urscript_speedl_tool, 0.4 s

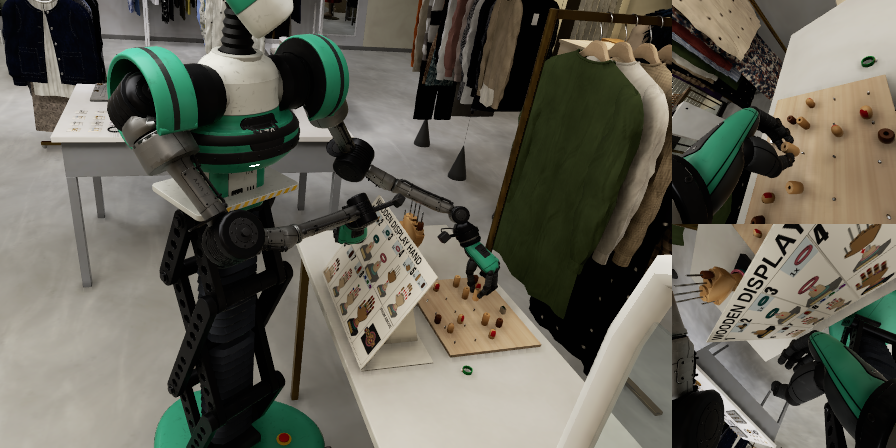R 96 677 1274, -32 12 94, 29 96 -2, 28, tips 15 25 124, 21 69 125, 4 68 125, -12 69 122, -28 71 109. L 485 860 1247, 5 100 -3, -74 6 67, 10, tips 14 -33 124, 25 -59 126, 6 -57 125, -10 -41 57, -22 -41 52. Base. Camera 937, 5 48 88, 100 -10 0

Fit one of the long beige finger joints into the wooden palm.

speedl(in_tool([0.000, 0.000, 0.000, 0.00, 0.00, 0.00]), a=5) # right
rq_move(180) # right
set_thumb([0.000, 0.000, 0.000]) # right
set_index([0.000, 0.000, 0.000]) # right
set_middle([0.000, 0.000, 0.000]) # right
set_ring([0.000, 0.000, 0.000]) # right
set_little([0.000, 0.000, 0.000]) # right
speedl(in_tool([-0.025, 0.153, -0.151, 0.01, 0.01, -0.21]), a=5) # left
rq_move(255) # left
set_thumb([0.003, -0.009, -0.005]) # left
set_index([-0.001, 0.003, 0.001]) # left
set_middle([0.000, 0.003, -0.002]) # left
set_ring([-0.001, -0.003, -0.001]) # left
set_little([-0.001, -0.002, -0.003]) # left
set_base([0.000, 0.000, 0.000])
